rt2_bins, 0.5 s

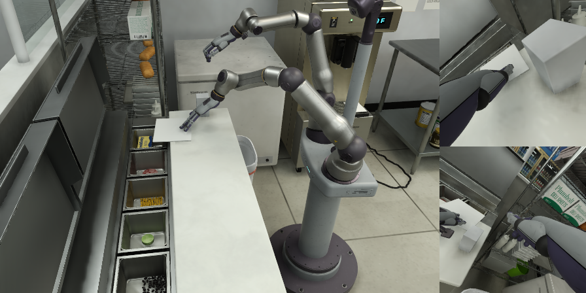R 544 -289 356, 11 0 -99, 99 -3 11, 0, tips 70 106 88, 27 98 126, 5 103 133, -16 96 128. L 604 -65 134, -12 -1 -99, -98 -15 12, 31, tips 61 -114 81, 33 -152 114, 6 -171 110, -22 -154 113. Camera 593 1391 1008, -3 -82 -56, -100 3 0

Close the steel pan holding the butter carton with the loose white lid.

0 128 128 128 128 128 128 255 128 128 128 128 128 128 128 128 128 128 128 128 158 114 131 129 128 142 179 128 128 128 129 127 127 128 126 125 127 128 128
